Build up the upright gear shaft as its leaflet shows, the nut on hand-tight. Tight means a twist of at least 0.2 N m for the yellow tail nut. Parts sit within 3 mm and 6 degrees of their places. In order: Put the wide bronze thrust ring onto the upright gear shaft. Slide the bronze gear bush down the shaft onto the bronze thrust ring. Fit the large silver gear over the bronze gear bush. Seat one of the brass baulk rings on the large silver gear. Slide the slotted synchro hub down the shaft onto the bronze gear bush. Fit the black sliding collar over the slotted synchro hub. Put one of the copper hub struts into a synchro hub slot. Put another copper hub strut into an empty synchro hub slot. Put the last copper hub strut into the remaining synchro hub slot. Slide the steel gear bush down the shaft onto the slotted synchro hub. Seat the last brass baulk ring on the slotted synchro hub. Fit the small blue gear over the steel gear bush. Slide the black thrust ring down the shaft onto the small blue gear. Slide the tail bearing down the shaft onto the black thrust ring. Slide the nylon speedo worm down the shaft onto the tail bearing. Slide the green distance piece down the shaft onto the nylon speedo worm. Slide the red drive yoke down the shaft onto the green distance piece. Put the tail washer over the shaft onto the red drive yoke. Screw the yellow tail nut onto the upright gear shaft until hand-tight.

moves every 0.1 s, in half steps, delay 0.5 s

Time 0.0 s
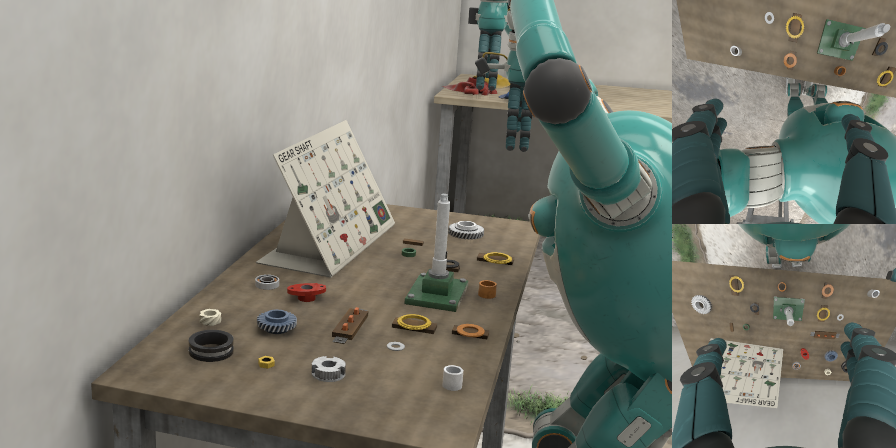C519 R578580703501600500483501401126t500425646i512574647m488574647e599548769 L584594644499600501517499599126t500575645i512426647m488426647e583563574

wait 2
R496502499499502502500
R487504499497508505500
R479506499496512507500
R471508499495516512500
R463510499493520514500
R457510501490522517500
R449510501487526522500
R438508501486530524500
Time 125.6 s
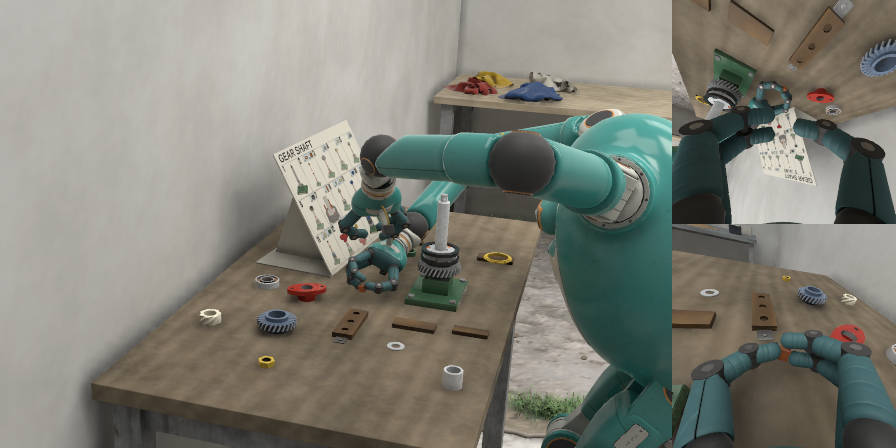C519 R522690688453528417412477542003t500488629i512505629m488512631e594639786 L522647653498581559403512481018t500518629i512483630m488483631e570587562

Ri500508501m500502500
hold
Ri500505501
hold
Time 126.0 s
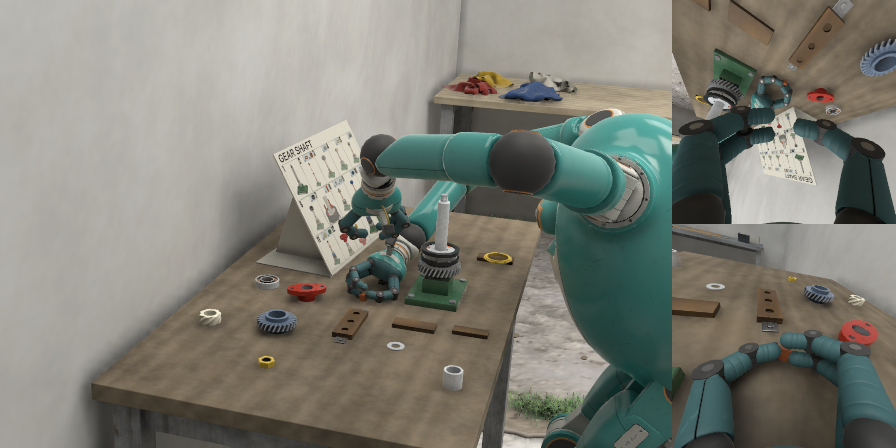C519 R522694688454525415411477540004t500488630i512505629m488512631e593642784 L522647653498581559402512481018t500518629i512483630m488483631e570587562

hold
hold
R507484517 L498506507496508499500
R515468535502504499500 L499516517492516500500
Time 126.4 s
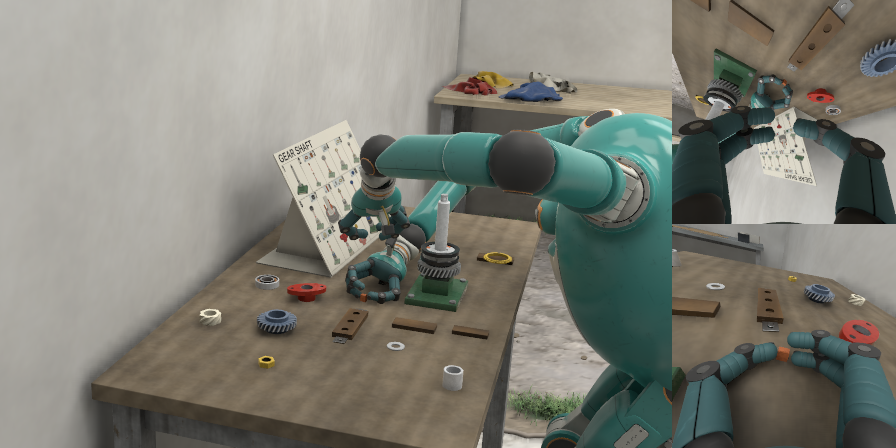C519 R522695688454525415411477540012t500485630i512512630m488515631e593642784 L522647653498581559403512481018t500518629i512483630m488483631e570587562

R517464549507520496500 L499526530489528503500
R516468554514536490500 L496534537487536504500e446488558
R513472557519544486500e589572538 L496542543483542507500e440488572
R507476558521550485500e573576513 L496544547482546510500e440494579
R503476564522556483500 L495550552481550512500e441498587
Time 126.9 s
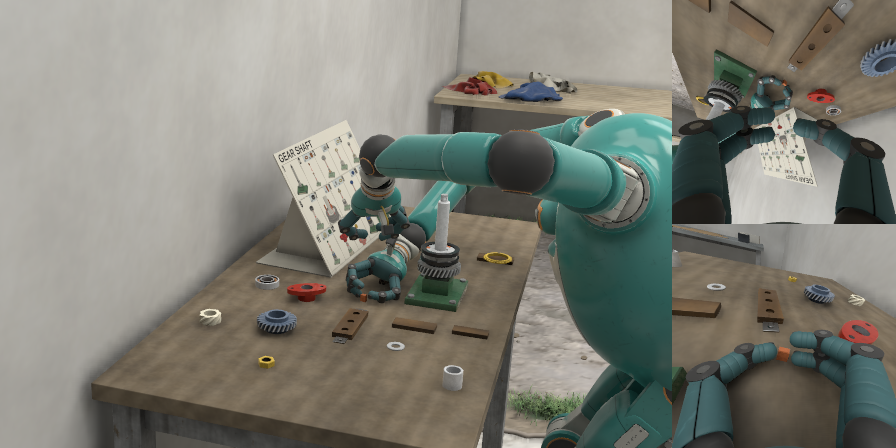C519 R523693689454525415411477540013t500484630i512514630m488515631e594641785 L522648653500581558402512483018t500518629i512483630m488483631e569586563

R501472566519560480500 L496552556481554514500
R503470566516562476500 L496554557484556515500
R503474564515562473500e463496480 L496556557484554517500
R503472558512562471500e442478474 L496554556487554521500
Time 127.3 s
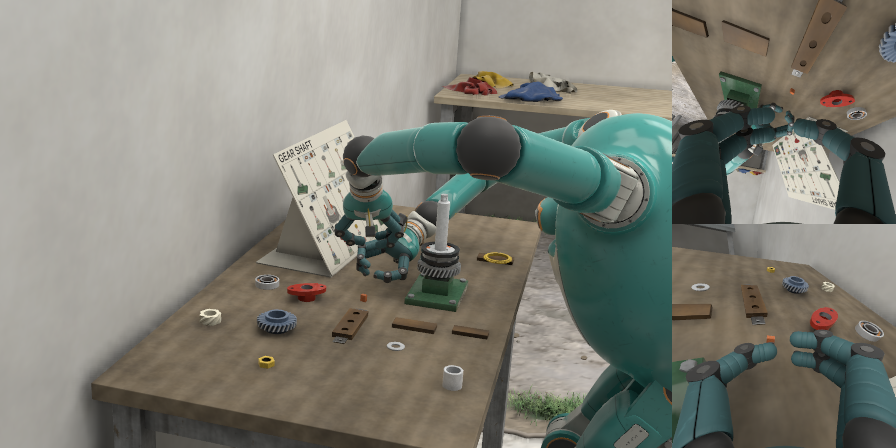C519 R526686700439536430421478557013t500484630i512514630m488515631e609648796 L522655661511587548401508508018t500518629i512483630m488483631e558584575

R505472553510562472500 L498554555490554522500
R508472546508562470500e432470460 L499552551492550521500
R510474539503560468500e427444466 L498550542495542518500
R512472532498560467500e429422471 L498548528498528513500
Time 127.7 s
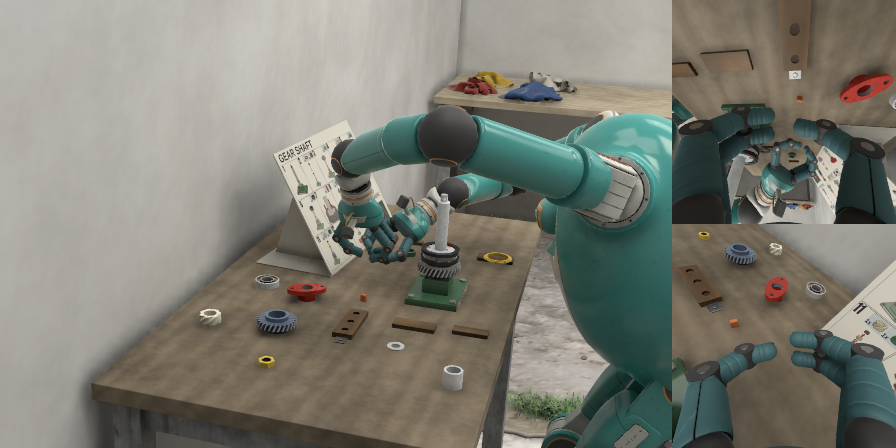C519 R526680715423555467449477583013t500484630i512514630m488515631e614656795 L521667673518594529411502546018t500518629i512483630m488483631e546585595

R515472529496562468500e437416473 L500548513500512506500
R516472524495562468500e448418472 L501534504501504502500
R517472522491560471500e462422478 L500514500
R517472522486560473500e475426487
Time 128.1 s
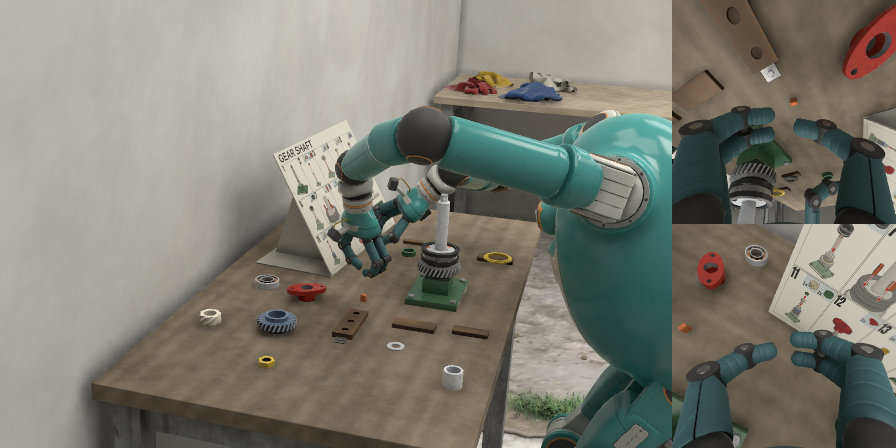C519 R528675729430571507487477596013t500484630i512514630m488515631e602651788 L521679684511598514437496578018t500518629i512483630m488483631e539590613

R518474524484562474500e484430496
R518474526480560477500e492434502
R518472526478560477500e503438511
R518470526475560480500e514438519
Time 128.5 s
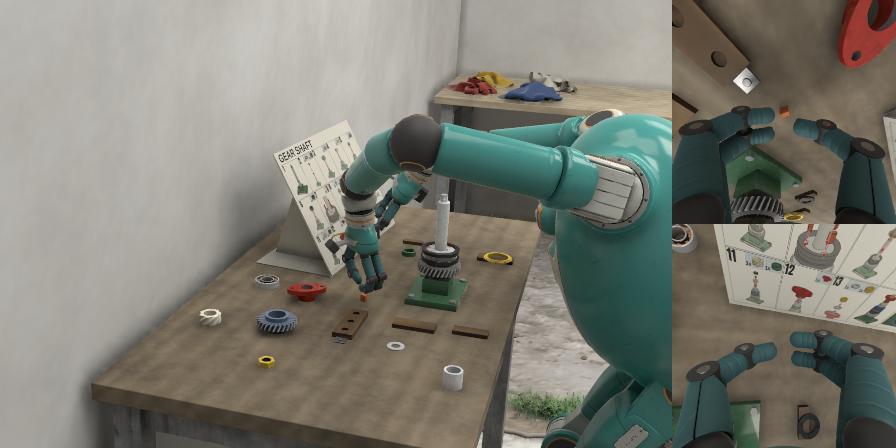C519 R531669736459585532526478594013t500484630i512514630m488515631e589634783 L520689688507599512449493586018t500518629i512483630m488483631e538595619

R520474525474560483500e520444523
R519474528473560487500e531446532
R521476527472560490500e539454538
R521472527469560493500e547476546
